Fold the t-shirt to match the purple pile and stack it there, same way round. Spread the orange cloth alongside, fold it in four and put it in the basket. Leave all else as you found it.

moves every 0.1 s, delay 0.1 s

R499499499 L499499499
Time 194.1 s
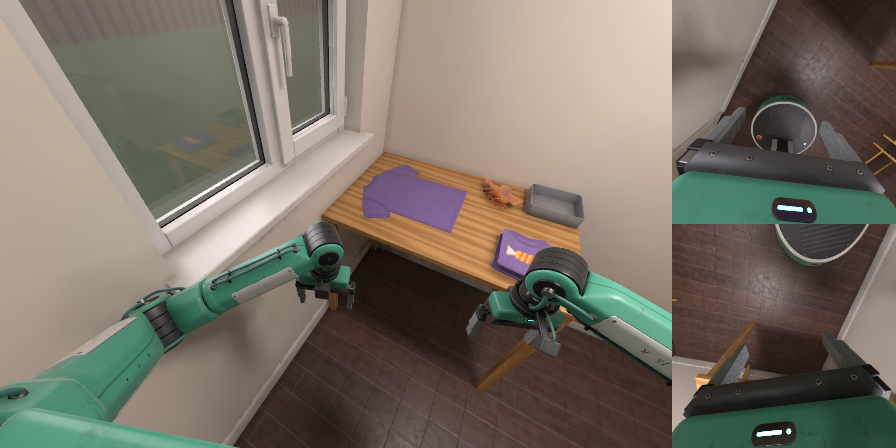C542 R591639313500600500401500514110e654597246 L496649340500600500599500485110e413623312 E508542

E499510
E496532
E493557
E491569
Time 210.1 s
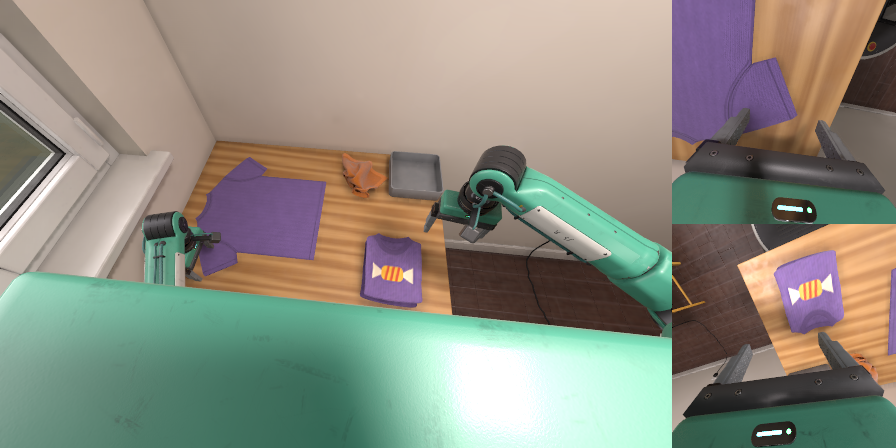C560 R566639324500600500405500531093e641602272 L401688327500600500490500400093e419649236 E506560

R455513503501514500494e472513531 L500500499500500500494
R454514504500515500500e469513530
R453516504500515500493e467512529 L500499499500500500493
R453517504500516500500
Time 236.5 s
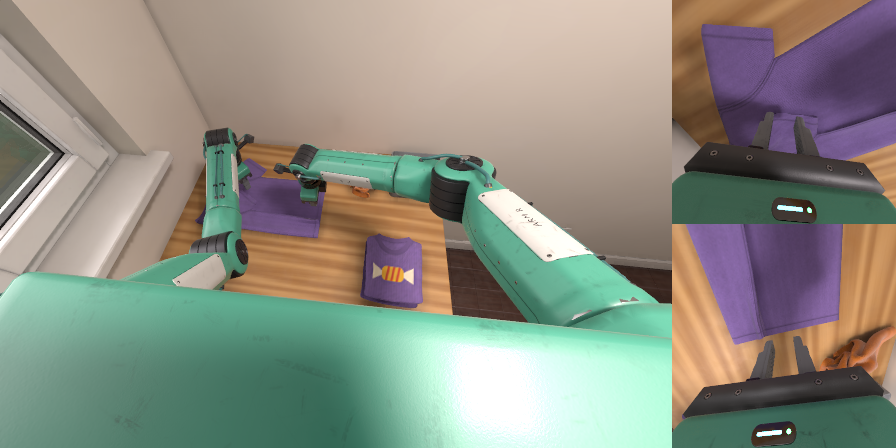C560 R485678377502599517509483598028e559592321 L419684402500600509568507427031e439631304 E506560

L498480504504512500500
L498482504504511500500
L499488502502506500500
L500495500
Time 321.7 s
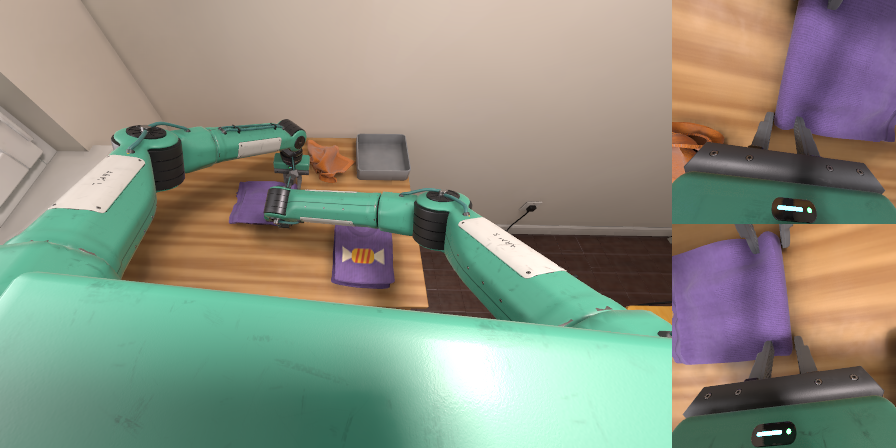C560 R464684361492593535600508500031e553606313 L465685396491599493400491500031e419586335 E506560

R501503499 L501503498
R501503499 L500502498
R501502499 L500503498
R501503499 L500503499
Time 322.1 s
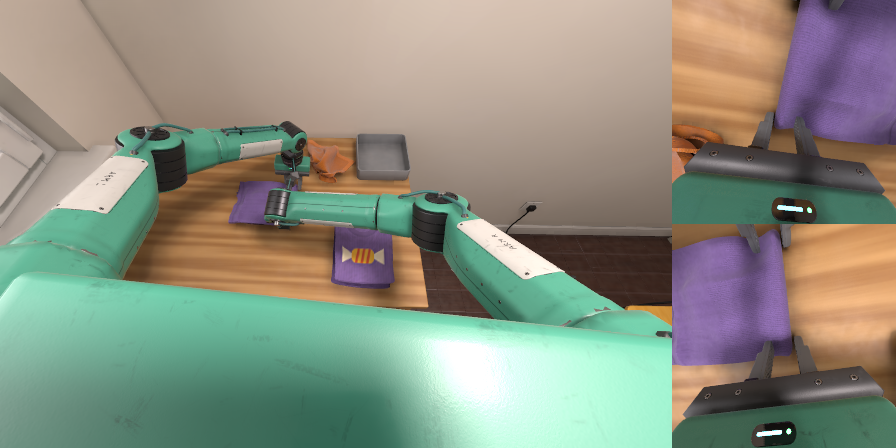C560 R464686361492593535600509500031e553607313 L465686396491599493400491500031e420588335 E506560

R501503499 L501503499
R501498499 L501498499
hold
hold
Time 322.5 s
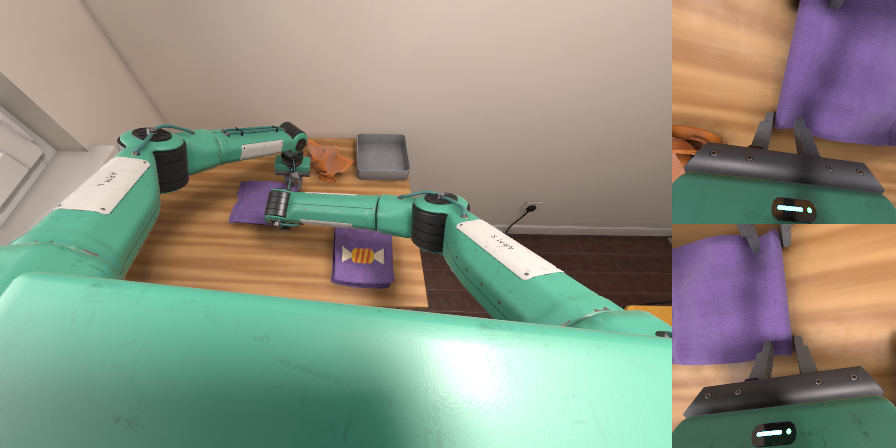C560 R464686361492593535600509500031e552607313 L465686396491599493400491500031e420588335 E506560

hold
hold
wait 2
R501500500 L501500499
R501501500 L500501498
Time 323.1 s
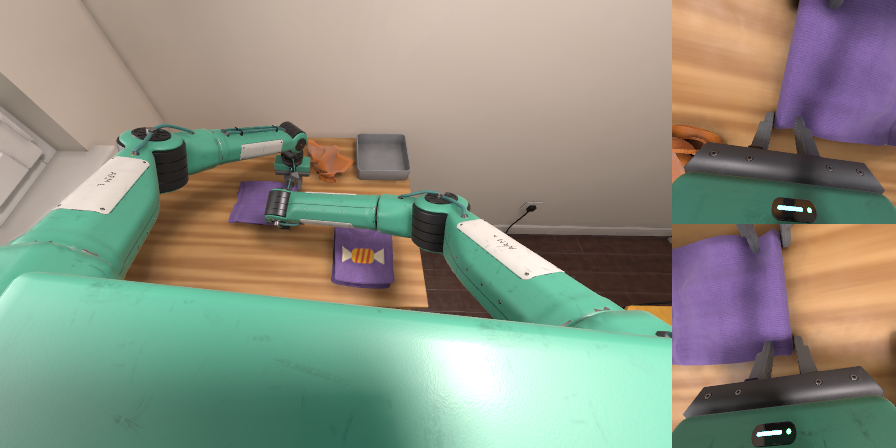C560 R464686361492593535600509500031e552607313 L465687396491599493400491500031e420588335 E506560

R500502500
L500501499
R501501499 L501501499
hold
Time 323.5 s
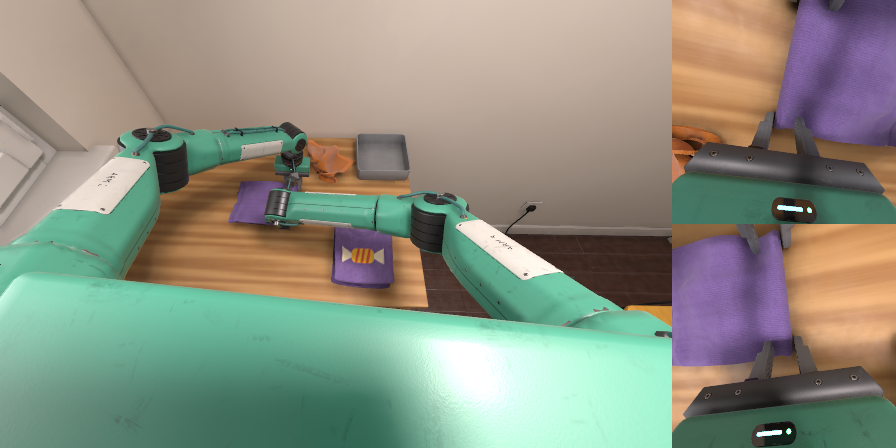C560 R464686361492593535600509500031e552607313 L465687396491599493400491500031e420588335 E506560

R501502500 L500501499
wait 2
R501502499500500500496 L500502499500500500496
R500502500
R500502500500500499496 L499501498500500500493
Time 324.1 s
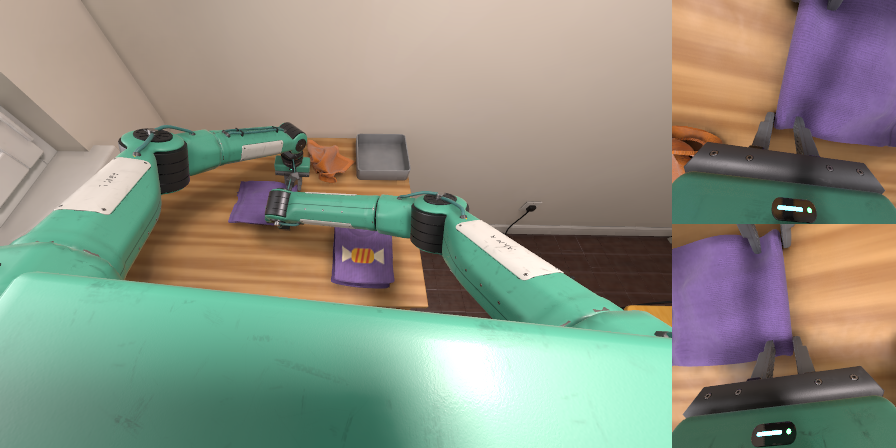C560 R463686362491593535600509500027e552607313 L465687396490599493400490500027e420588335 E506560

R499502499 L498501498
R500502499500500500496 L498501499500500499496
R499502499 L498502499
R499502500499501499495 L498502498499500500495
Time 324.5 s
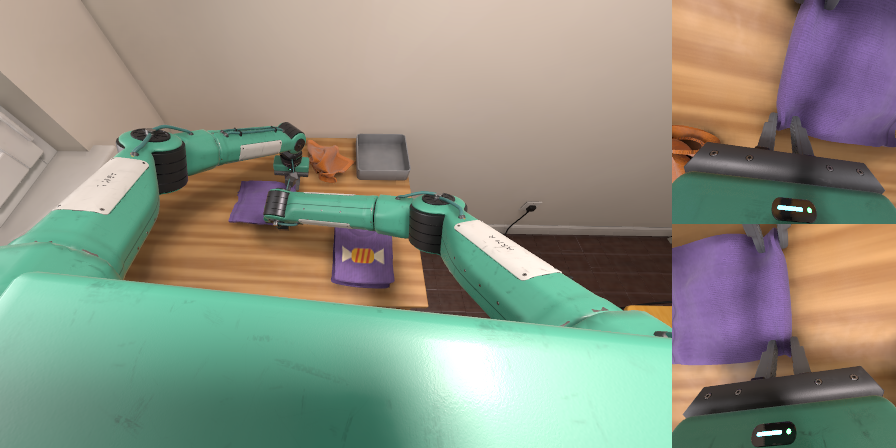C560 R463686362491593535600509501020e551607313 L464687396491599493400491500020e419588335 E506560

R499502500 L497501498
R499502500500500500495 L498501499500500500495
R499502499 L498501499
R499502499500500500494 L497502499500500500494
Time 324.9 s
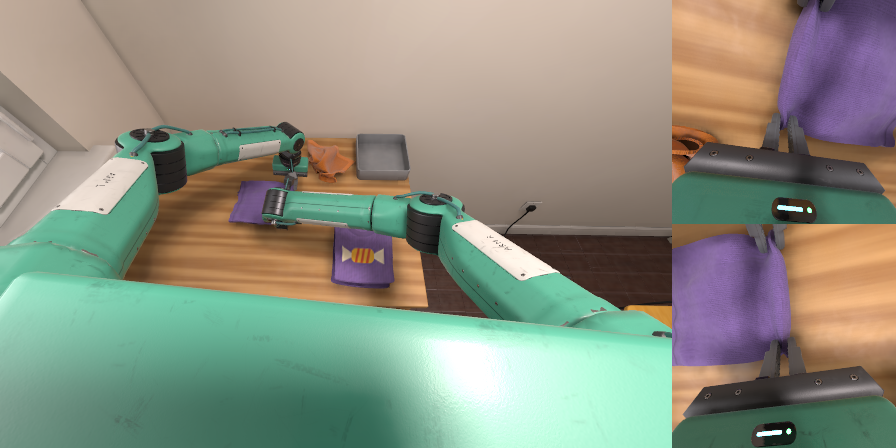C560 R462686362491593535600509500012e550607313 L463687396491599493400491500012e419588335 E506560

R497502499500500499494 L496502499500500500494
R497502499 L495501499
hold
hold
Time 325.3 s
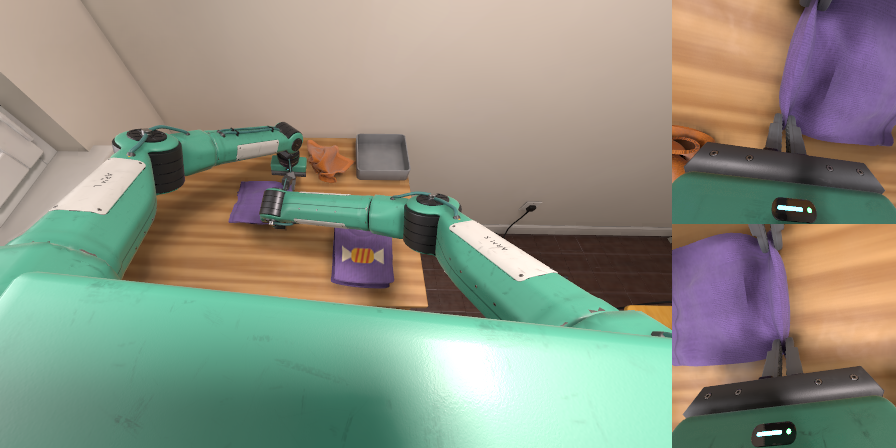C560 R461686362492593535600508500007e548607312 L462687396491599493400491500007e418588334 E506560

L500502499
hold
L500501499
hold
hold
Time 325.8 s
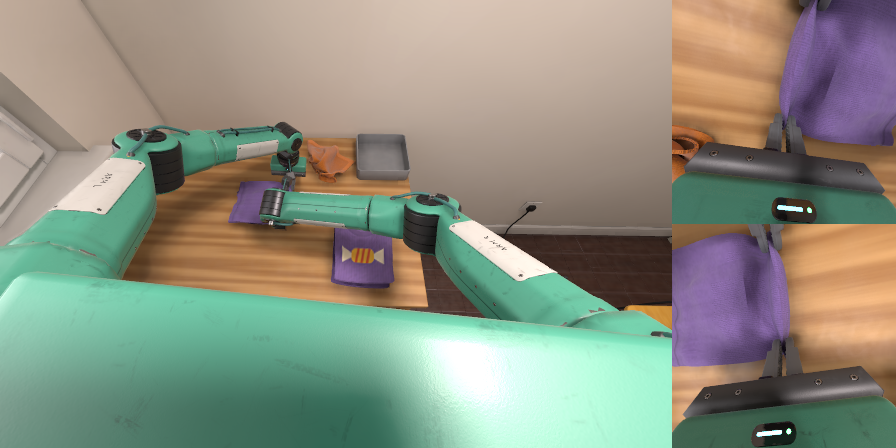C560 R461686362492593535600508500007e548607312 L462687396491599493400491500007e418588334 E506560

R500497499499502500500 L499497500500502500500
R500493498499503500500 L499492500501504499500
R499491498 L498489500
R500489498 L498488500
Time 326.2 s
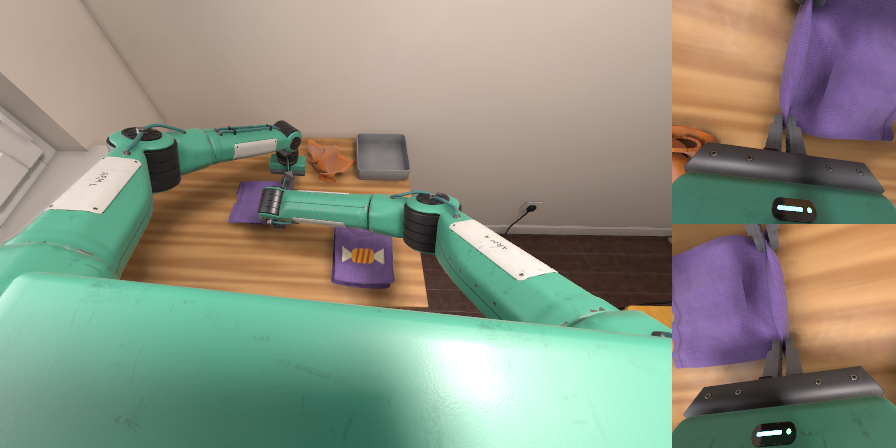C560 R461684361493594534600508497006e548606312 L461684396492599494400492504006e416586334 E506560

R500487498 L499487499500499499500
R500487499500499499500 L499486498
R499487499 L498486499
R498486499 L497486499
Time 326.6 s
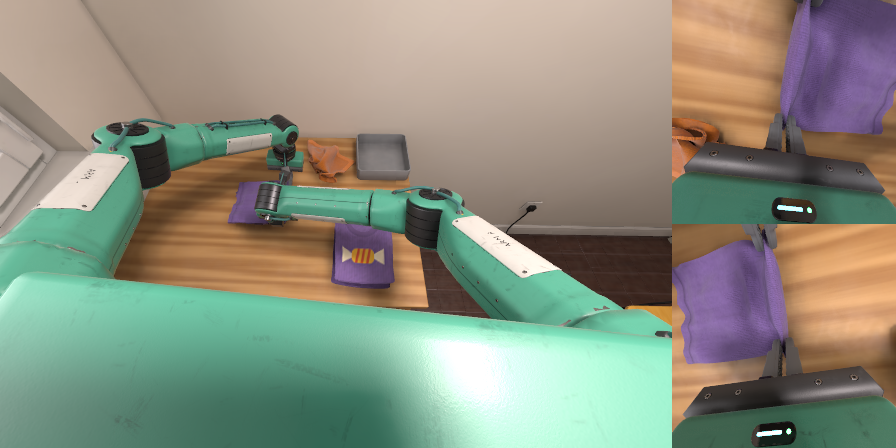C560 R460679361494594534600507498006e549604314 L460679396493600494400493503006e412584334 E506560

R497484499500500499500 L497484499500499499500
R497482499 L496482499
R495480498500500499500 L495481499500500498500
R494479499500499498500 L494479499500500498500
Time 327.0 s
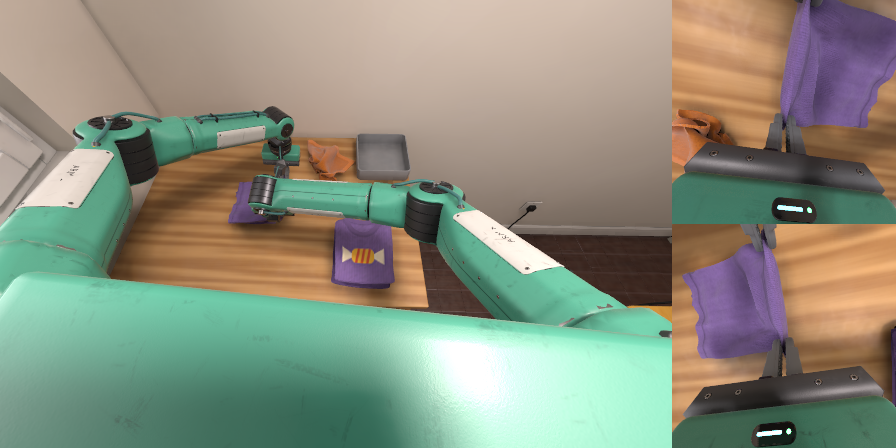C560 R458672361495594534600506498006e548601316 L459672396495600494400495502006e407580333 E506560

R493478499500499498500 L492477499500499498500e489487500
R492477499500500498500 L493476499
R493476499500500498500 L492476499500500498500
R493475499500500498500 L493476499500500498500
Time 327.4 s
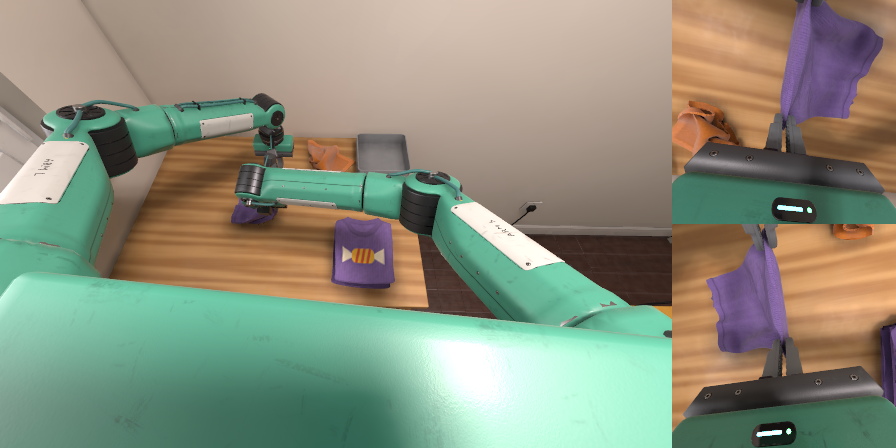C560 R455662361498594534600503499006e545596318 L455662396497600493400498502006e401574332 E506560

R494475499500500498500 L493475499500500498500
R495476498 L495476499
R497477499500500499500 L496477499500499499500
R498478499 L498478499
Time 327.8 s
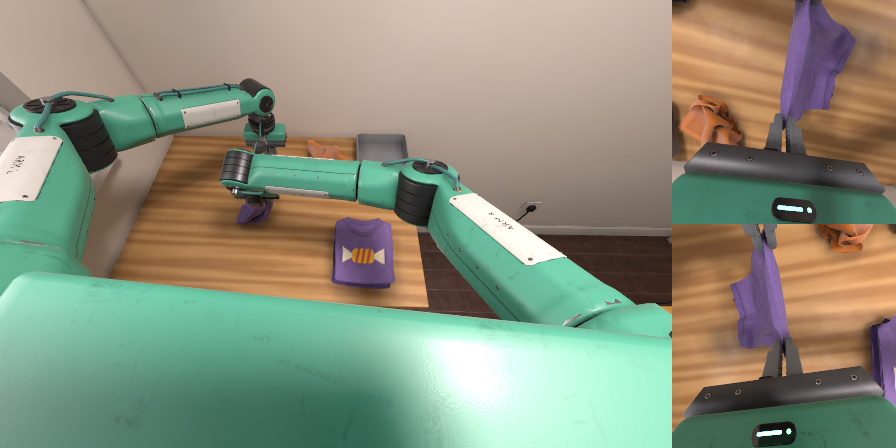C560 R452652361500594534600500499006e542591319 L452652396500600494400500501006e396570331 E506560

R500479498500499500500 L499479499
R502480498 L501480499500499500500
R503480499500499500500 L502479499e500489502
R503479499500499500500 L502479498500499500500
